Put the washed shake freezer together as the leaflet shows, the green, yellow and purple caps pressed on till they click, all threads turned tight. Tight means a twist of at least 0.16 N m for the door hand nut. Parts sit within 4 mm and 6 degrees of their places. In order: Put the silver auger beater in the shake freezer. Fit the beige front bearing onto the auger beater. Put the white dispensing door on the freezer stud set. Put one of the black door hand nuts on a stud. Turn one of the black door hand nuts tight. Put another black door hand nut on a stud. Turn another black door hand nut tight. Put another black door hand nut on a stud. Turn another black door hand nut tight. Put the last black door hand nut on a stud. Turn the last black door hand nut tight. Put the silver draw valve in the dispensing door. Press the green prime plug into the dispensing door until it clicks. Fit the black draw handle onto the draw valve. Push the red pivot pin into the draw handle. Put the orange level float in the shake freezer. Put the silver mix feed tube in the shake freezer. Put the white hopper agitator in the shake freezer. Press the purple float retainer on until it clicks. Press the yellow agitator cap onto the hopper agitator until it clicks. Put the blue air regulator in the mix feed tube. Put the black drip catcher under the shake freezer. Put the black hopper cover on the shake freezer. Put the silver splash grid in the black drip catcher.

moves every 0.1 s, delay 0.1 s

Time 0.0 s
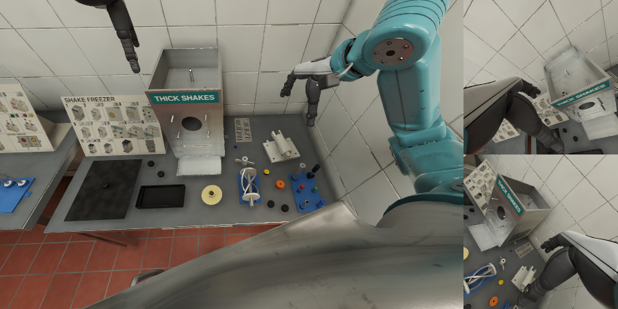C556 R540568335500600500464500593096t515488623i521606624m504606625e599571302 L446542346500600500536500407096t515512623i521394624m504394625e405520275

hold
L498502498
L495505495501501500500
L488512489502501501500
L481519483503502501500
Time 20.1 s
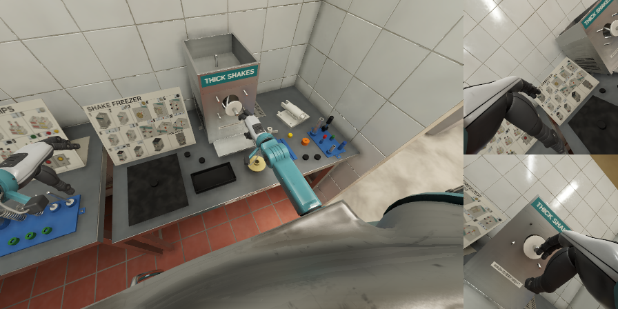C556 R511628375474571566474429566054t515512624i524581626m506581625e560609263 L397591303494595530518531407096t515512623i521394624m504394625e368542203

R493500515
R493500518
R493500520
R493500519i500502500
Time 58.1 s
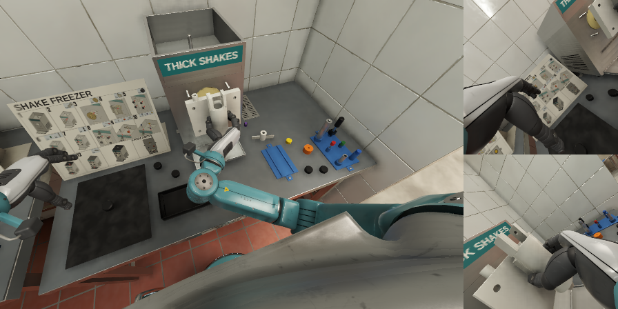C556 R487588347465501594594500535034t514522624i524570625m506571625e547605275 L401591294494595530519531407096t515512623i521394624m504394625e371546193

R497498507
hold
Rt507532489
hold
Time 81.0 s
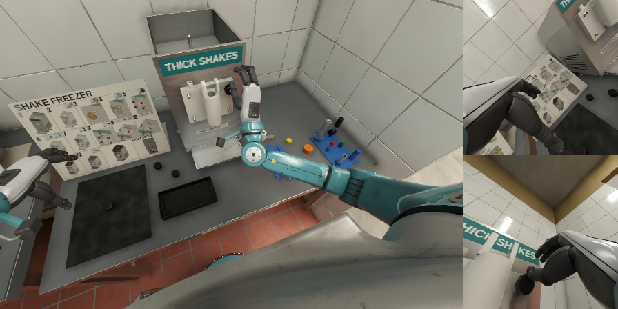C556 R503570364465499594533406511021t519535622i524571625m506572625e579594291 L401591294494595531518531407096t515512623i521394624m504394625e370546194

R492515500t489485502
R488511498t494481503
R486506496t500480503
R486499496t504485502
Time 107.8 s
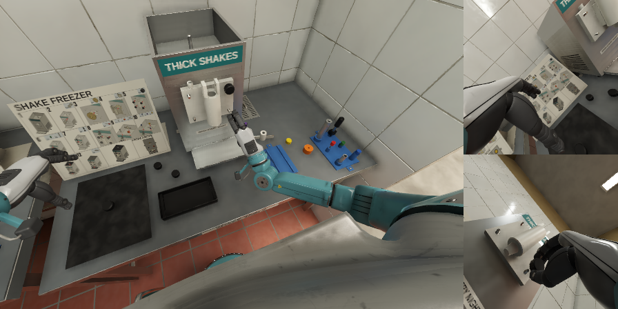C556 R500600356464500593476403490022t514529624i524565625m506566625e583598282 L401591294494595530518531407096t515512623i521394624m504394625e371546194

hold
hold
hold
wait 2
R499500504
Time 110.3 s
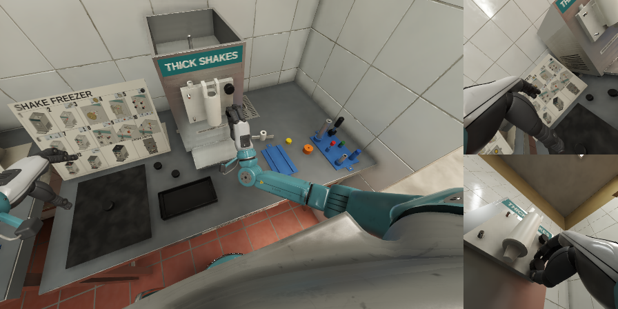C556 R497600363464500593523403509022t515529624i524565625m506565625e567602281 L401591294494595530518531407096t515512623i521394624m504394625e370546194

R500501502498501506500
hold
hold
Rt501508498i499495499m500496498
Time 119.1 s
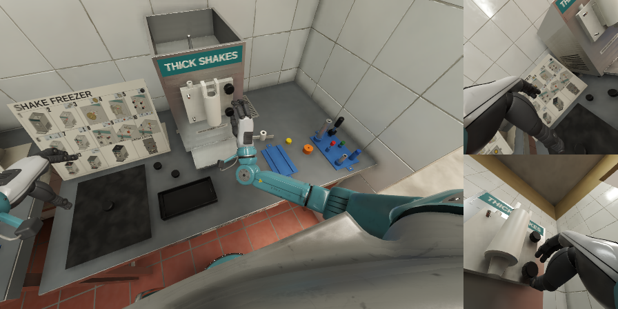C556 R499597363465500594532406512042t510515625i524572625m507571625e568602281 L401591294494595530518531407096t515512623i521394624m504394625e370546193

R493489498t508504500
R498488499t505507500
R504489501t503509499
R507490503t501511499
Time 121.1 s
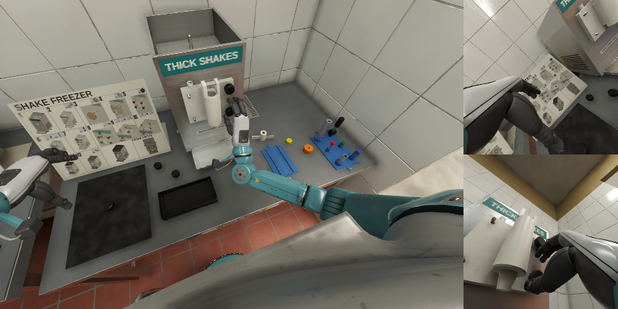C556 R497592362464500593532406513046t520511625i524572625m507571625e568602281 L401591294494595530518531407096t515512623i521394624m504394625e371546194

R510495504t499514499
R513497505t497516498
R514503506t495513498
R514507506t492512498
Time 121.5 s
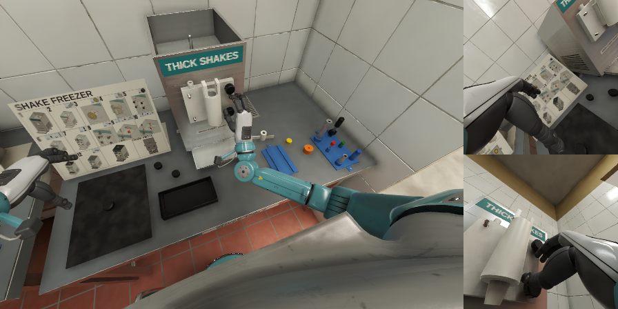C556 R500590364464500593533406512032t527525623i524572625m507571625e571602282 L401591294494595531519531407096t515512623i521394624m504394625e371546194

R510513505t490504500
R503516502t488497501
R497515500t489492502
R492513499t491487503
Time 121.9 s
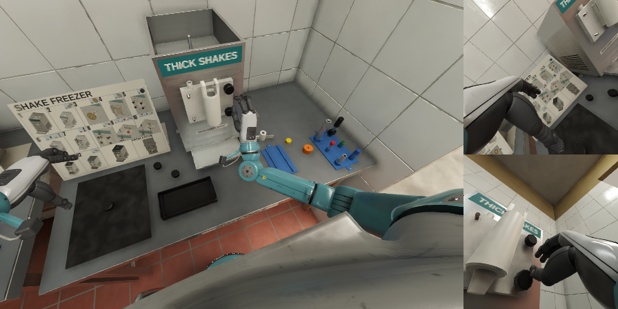C556 R502594365464499593533406512020t516537621i524572625m507571625e571602281 L401591294494595530518531407096t515512623i521394624m504394625e370546194

R489510498t496483503
R486508497t500481504
R487510497t503480503
R488515497500499496500t505477504
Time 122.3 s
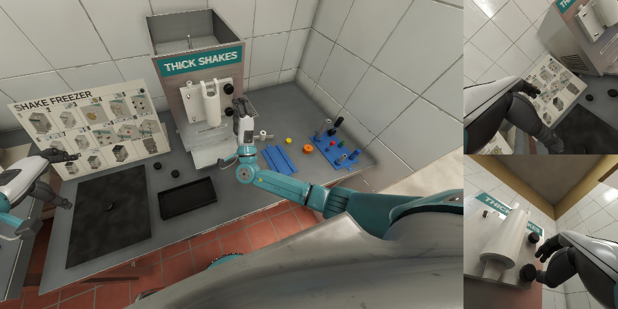C556 R500596364465499594532406511022t503535621i524572625m507571625e568602282 L401591294494595531518531407096t515512623i521394624m504394625e370546194

R489514498506499481500t509475504
R496503500514500464500t511491501
R501501500516500455500t507504500
R502501500515500457500t504509500
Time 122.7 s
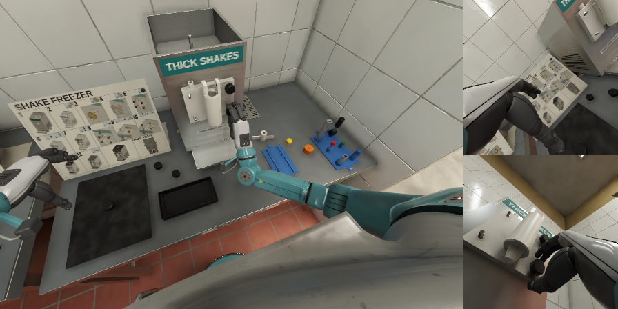C556 R497599363465500594497400499045t513512625i524572625m507571625e576599285 L401591294494595530518531407096t515512623i521394624m504394625e371546194

R501501500510500472500
R500501500504499489500t500505500
hold
hold
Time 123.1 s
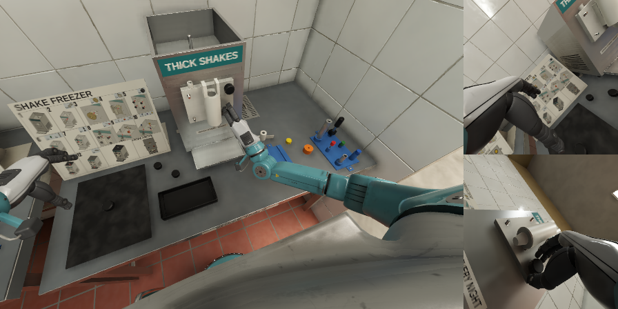C556 R497599363465500594465407487036t515521625i524572625m507571625e581595288 L401591294494595530518531407096t515512623i521394624m504394625e370546194

Rt500503500i500497500m500498500
Rt500505500i500495500m500495500
Rt500505500
Rt500505500i500495500m500495500
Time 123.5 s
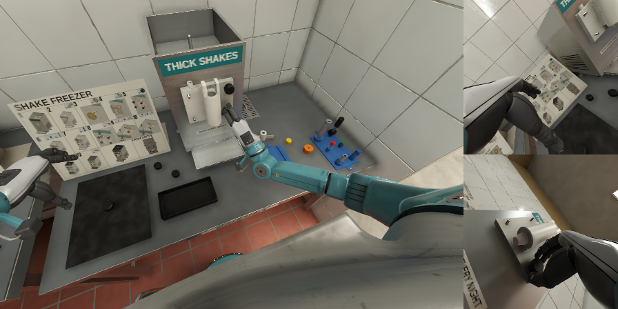C556 R497600363464500593465407487027t515525625i524568625m507567625e581595288 L401591294494595530518531407096t515512623i521394624m504394625e370546194

Rt500501500i500495500m500495500
Ri500495500m500495500
Rt500507498i499498499m499498499
R500501500t502521494i498493498m499493497
Rt503532488i498488495m499488494
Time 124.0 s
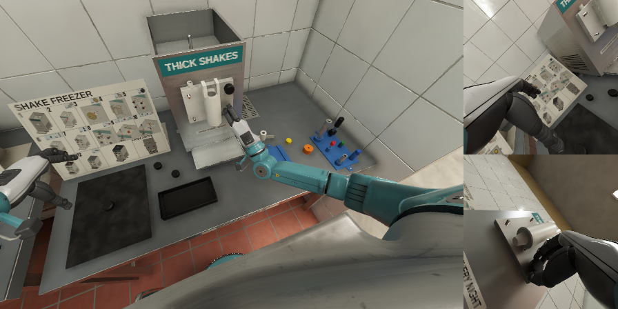C556 R497600363464500593465407487024t515527624i524565625m506565625e581595288 L401591294494595530518531407096t515512623i521394624m504394625e370546194

Rt503533487i498485495m499485493
R500499499499500503500i498484494
R500499499494500516500t504531488
R500499499488500531500
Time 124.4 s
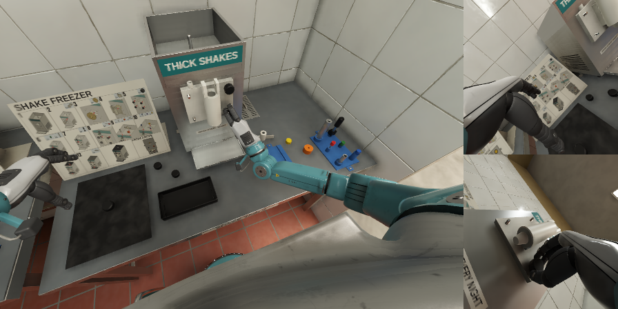C556 R497600363464500593469406488021t514529624i524565625m505564625e579596287 L401591294494595530518531407096t515512623i521394624m504394625e370546193

R500499499486500539500t506531488i497485495e468517486
R501500500485501541500
R501500500485501540500t510532488
R502500500485501540500
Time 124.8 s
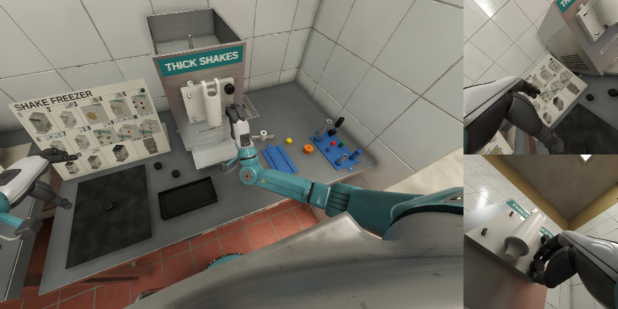C556 R497600363464500593523403509020t508529623i524562624m505565625e566603281 L401591294494595530519531407096t515512623i521394624m504394625e371546194

R502501500485501541500t515531488i497488496m500484494
R502501500485500538500
R502502499490500524500t519531488m500484493
R499500498496500510500i497485495m499488494
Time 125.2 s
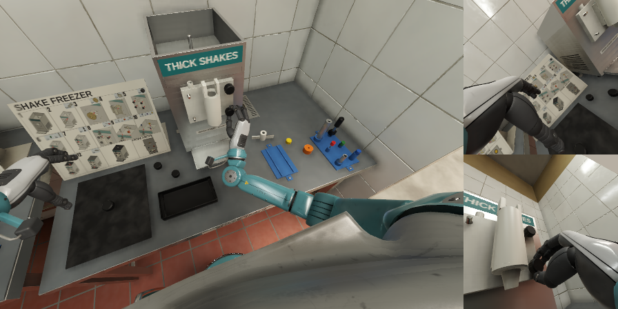C556 R497600363464500593569432526017t506531623i524564625m506562624e557605276 L401591294494595530518531407096t515512623i521394624m504394625e370546193

Rt519530488
Ri497482494m499492497
Rt513522492i497486495m500495498
Rt504507499i499495499m500499500
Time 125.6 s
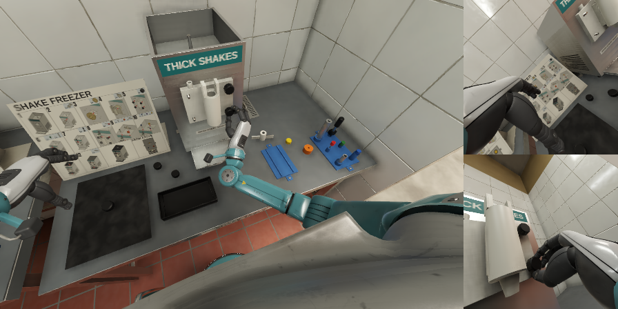C556 R498601364465500594572436527015t509532623i524565625m505558623e557605276 L401591294494595530518531407096t515512623i521394624m504394625e370546193

Rt500499500i500501500m500501500
Rt500499500i500501500m500502500
Rt501499500i500502500m501502500
Rt502498500i500502500m501503500
Rt503494500i500506500m501506500
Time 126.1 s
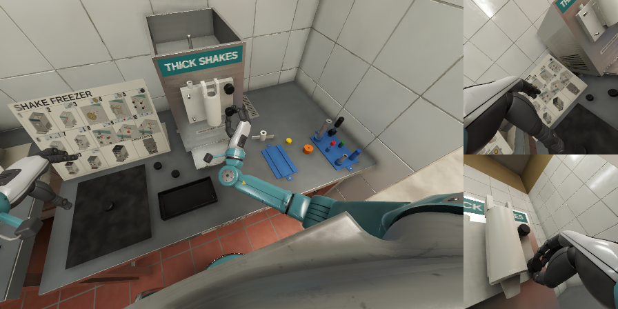C556 R498600363465500594572436527020t507529623i524567626m505561623e557605276 L401591294494595530518531407096t515512623i521394624m504394625e370546193

Rt506491500i500506500m501511501
Rt508492501i500503500m501512502
Rt505496501
Rt502500501m500502501
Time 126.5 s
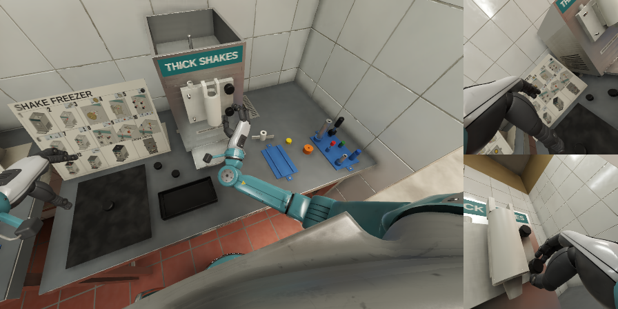C556 R497600363465500594572436527037t514521624i524572626m507572625e557605276 L401591294494595530518531407096t515512623i521394624m504394625e370546194

Rm500498500
R501500499
R502500497t500501500
R503500493
R505500485
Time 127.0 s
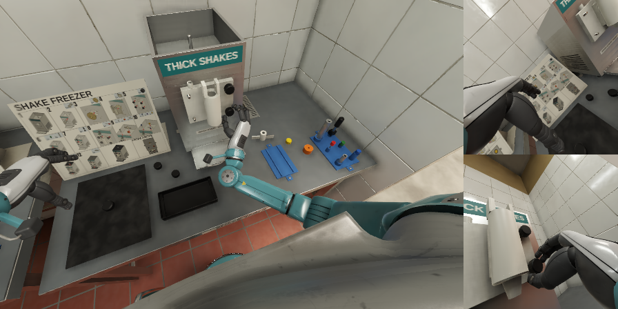C556 R498600362464500593572436527036t515521625i524572626m507572625e558606275 L401591294494595530518531407096t515512623i521394624m504394625e370546194

R508500479
R509500476
R509500477
R507500482
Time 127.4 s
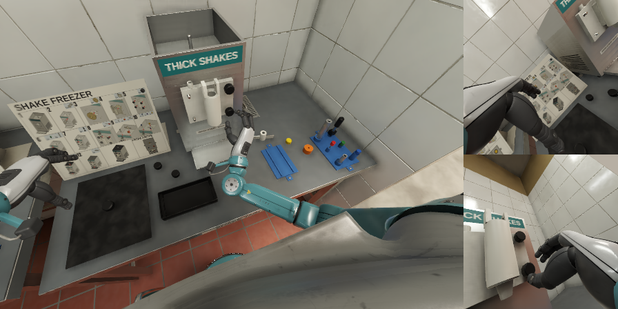C556 R501600353464500593572436528036t515522625i524572626m507572625e564607269 L401591294494595530518531407096t515512623i521394624m504394625e370546194

R504500489
R501500495
hold
R500500500
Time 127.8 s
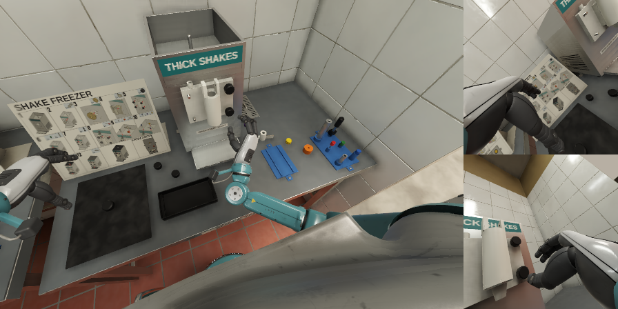C556 R503600349464500593572436527036t515522625i524572626m507572625e565607267 L401591294494595530518531407096t515512623i521394624m504394625e370546194

hold
B500499500
B500493500
B500482500
B501469500
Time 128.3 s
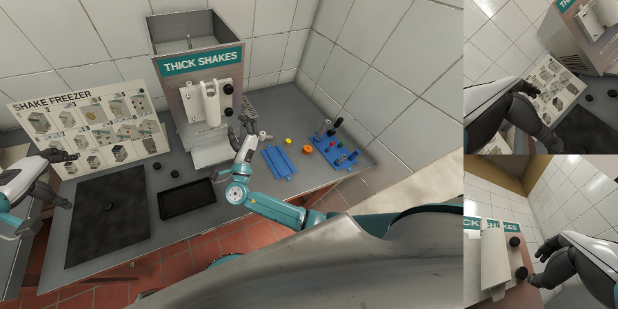C556 R503600349465500593572436527036t515522625i524572626m507572625e566607267 L401592294494595531519531407096t515512623i521394624m504394625e371546194

B501457501
B501448501
B500442501
B500440501
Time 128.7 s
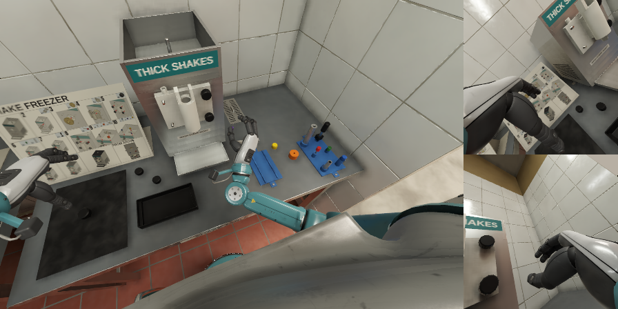C556 R503600349465500594572436527036t515522625i524572626m507572625e565607267 L401591294494595530518531407096t515512623i521394624m504394625e371546194

B501440501
B501443500
B501449500
B501458501
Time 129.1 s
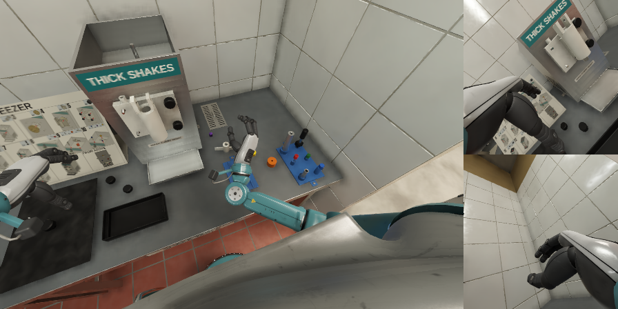C556 R502600349464500593572436527036t515522625i524572626m507572625e565607267 L401591294494595530518531407096t515512623i521394624m504394625e370546193

B500469501
B500481500
hold
hold
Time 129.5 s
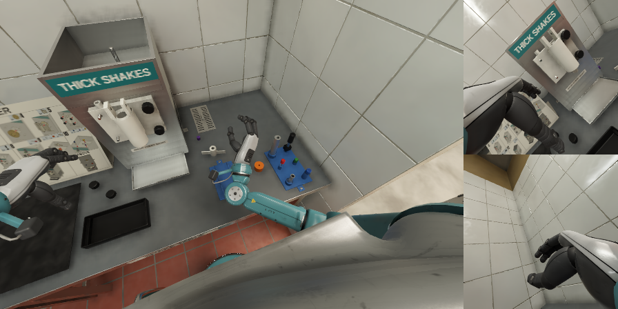C556 R502600349464500593572436527036t515522625i524572626m507572625e565607267 L401591294494595530518531407096t515512623i521394624m504394625e370546193

hold
hold
hold
hold
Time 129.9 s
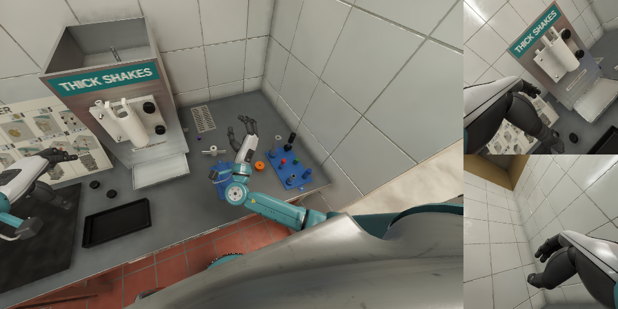C556 R503600349464500593572436527036t515522625i524572626m507572625e565607267 L401591294494595530518531407096t515512623i521394624m504394625e370546194

hold
hold
hold
Li501500500m501500500
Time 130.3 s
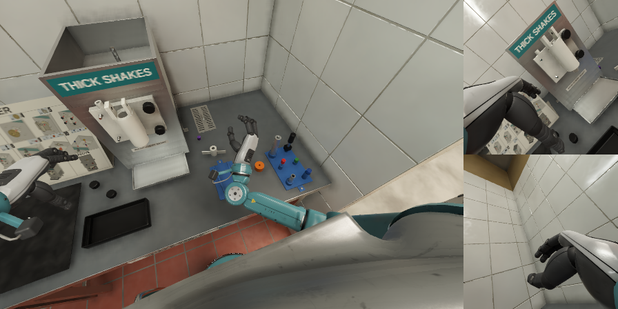C556 R503600349464500593572436527036t515522625i524572626m507572625e565607267 L401591294494595530518531407096t515512623i522395624m505394625e370546194

Li502500500m502500500
hold
Li502500500
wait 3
L497503502499498500500t500497501i500506501m500503500
L493508505498496499500t500492501i500512501m500509500
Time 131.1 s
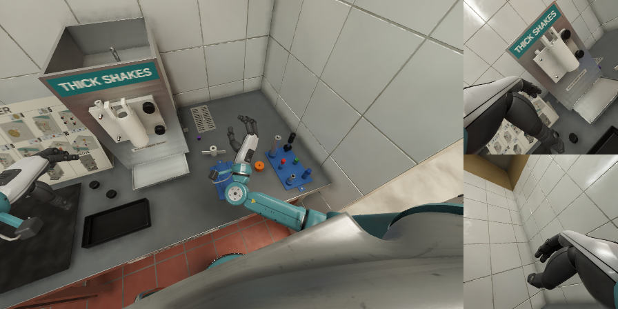C556 R503600349464500593572436527036t515522625i524572626m507572625e565607267 L400592294494595530519531407096t515512623i524396625m506394625e370547194

L487515510497493498500t500489501i500514501m500512500
L482521514496490497500t500488500i500512500m500512500
L477527517495486497500t500489500i500511500m500512500
L473532520494484497500t500488500i500509500m500512500
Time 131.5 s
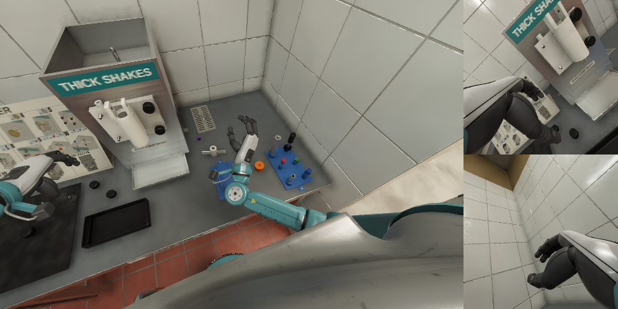C556 R503600349464500593572436527036t515522625i524572626m507572625e565607267 L393600300494597523534524409072t515498624i524413626m506409625e372555200

L471534522493483496500t500493500i500504500m500506500
L470534522493483496500t500495500i500503500m500505500
L470533521493483497500t499500500i500500499m501500500
L470534521493483497500t500494500i500504500m500504500
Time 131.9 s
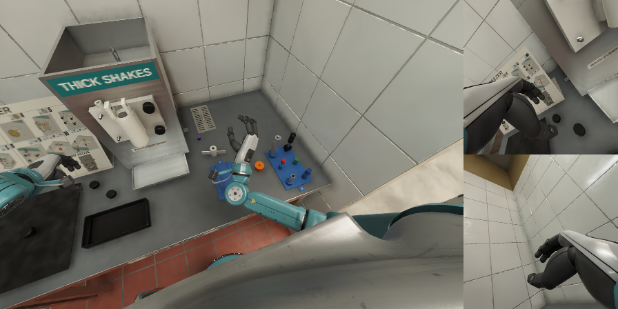C556 R503600349465500593572436527036t515522625i524572626m507572625e565607267 L380615308496599511557512418058t515491624i524418625m506416625e376567212

L471534522494483497500t500498500i500501500m500502500
L472535521494484497500t500495500i500503500m500503500
L477534516495487498500t500499500i500499500m500501500e514512530
L483532512497490499500t500501500
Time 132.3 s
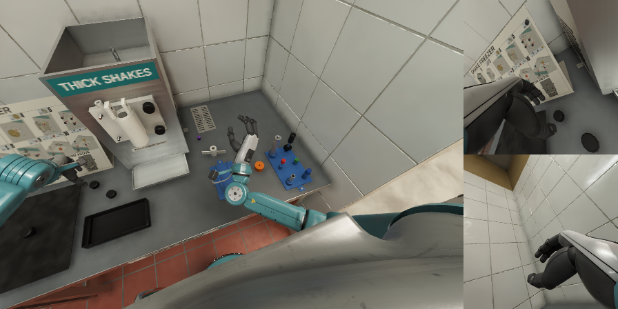C556 R503600349465500594572436527036t515522625i524572626m507572625e565607267 L369630316500600501574501433052t515487624i524420625m506419625e382575225

L490524507499494500500t500501500
L496516502
L498507500500500500500
hold
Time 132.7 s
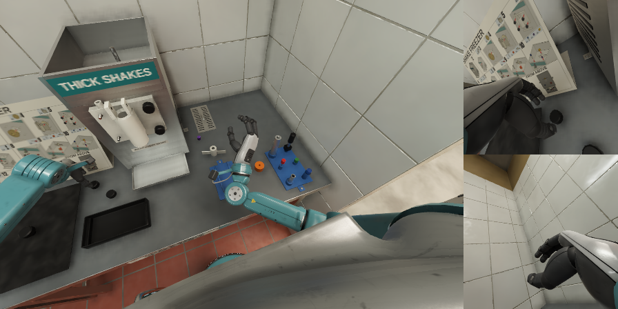C556 R503600349464500593572436527036t515522625i524572626m507572625e565607267 L367637318500600500577500436054t515488624i524419625m506419625e385577229

hold
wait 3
L500503500t500497500i500503500m500503500
L500508500t500495500i500505500m500505500
L500514500i500505500m500505500
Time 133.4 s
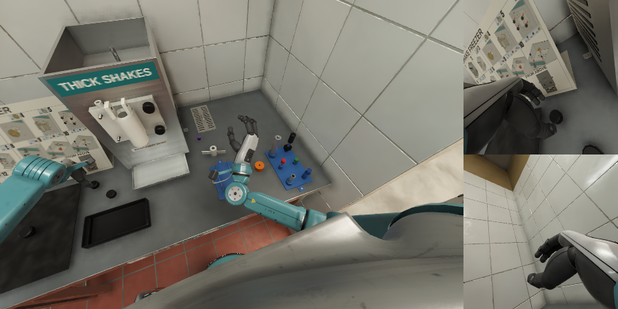C556 R503600349464500593572436527036t515522625i524572626m507572625e565607267 L367638318500600500577500436051t515486624i524420625m506420625e386578229

L500518500i500501500m500502500
L500518500t501489499i500505500m500505499
L500516500t500499500i500501500m500501500
L500512500t500492499i500505499m500505499
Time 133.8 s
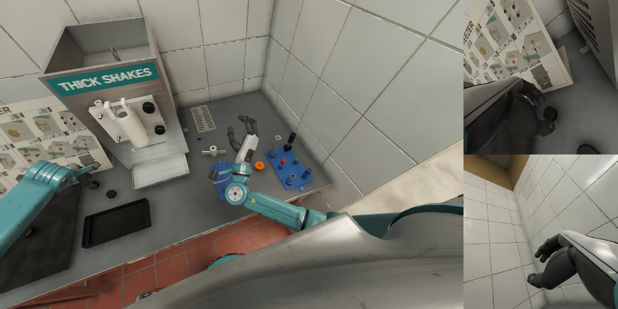C556 R503600349464500593572436527036t515522625i524572626m507572625e565607267 L366645318500600500577500436039t516479624i524425625m506425625e388580230

L501509500t499504500i500499500m500499500
L500505500
hold
hold
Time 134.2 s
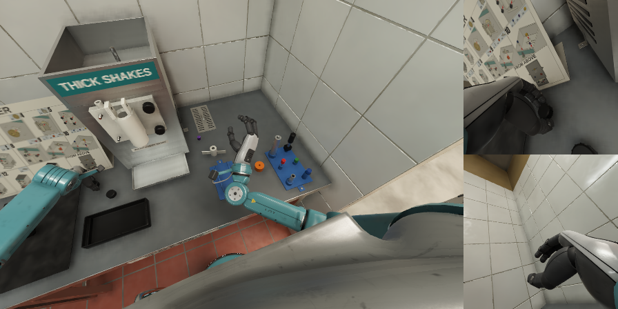C556 R503600349464500593572436527036t515522625i524572626m507572625e565607267 L366649318500600500577500436041t515481624i524425625m506425625e389581231

hold
Lt500497500i500503500m500502500
L500500500t500495500i500505500m500504500
Li500505500
Lt500496500i500505500m500504500
Lt500497500i500505500m500504500
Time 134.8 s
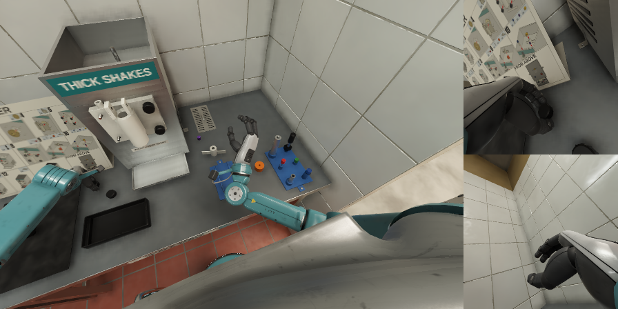C556 R503600349464500593572436527036t515522625i524572626m507572625e565607267 L366649318500600500577500436033t515477624i524430625m506429625e389581231

Lt500497500i500505500m500504500
Lt500497500i500505500m500504500
Lt500496500i500505500m500504500
Lt500501500i500500499m500504500
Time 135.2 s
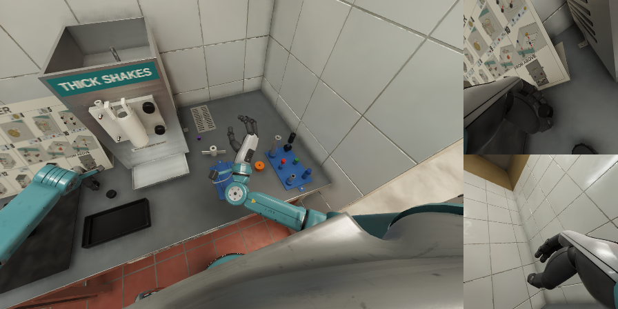C556 R503600349464500593572436527036t515522625i524572626m507572625e565607267 L366649318500600500577500436026t515475624i524434626m506434625e389581231

Li500500499m500504500
Lt501496499i499503499m501500500
Lt501488498i499507499m500502499
L500499500t501487498i499507499
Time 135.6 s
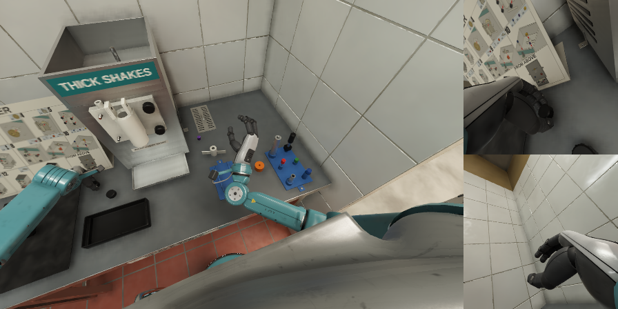C556 R503600349464500593572436527036t515522625i524572626m507572625e565607267 L366649318500600500577500436025t515476624i524435625m507436625e389581231

L500494500t501487497i499508498m499504498
L501487500t501487497m500505498
L503476500502499501500t502486497i499510498m500506498
L506467500506498501500e489491488
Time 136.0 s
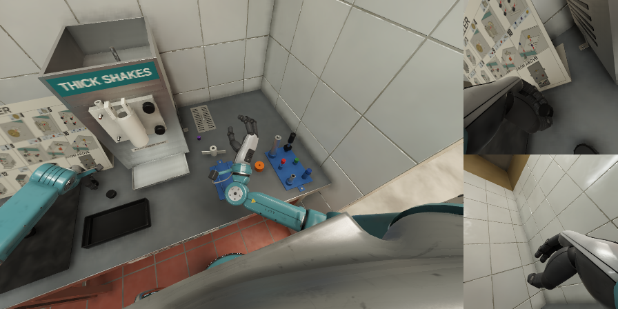C556 R503600349464500593572436527036t515522625i524572626m507572625e565607267 L367645318500600500577500436023t515473624i524435626m506436625e387580229

L512465498511497501500
L518468497515496501500t502484496i498510497
L521472497518496501500t502482495i498511497m500506498
L521474498519496501500t502481494i498512496
